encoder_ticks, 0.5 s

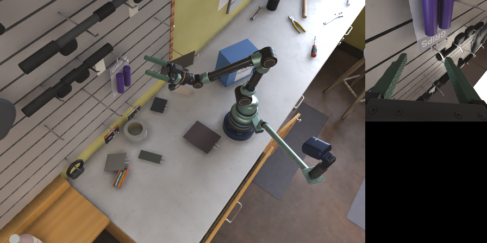R joints 12 -14 138 -61 7, 463 -96 512, 87 -18 46, 14 98 11, 73. Camera 597 712 1448, -18 -48 -86, -96 26 6
2181,1887,3614,1354,2132,73

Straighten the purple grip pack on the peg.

2151,1689,3678,1600,2132,80
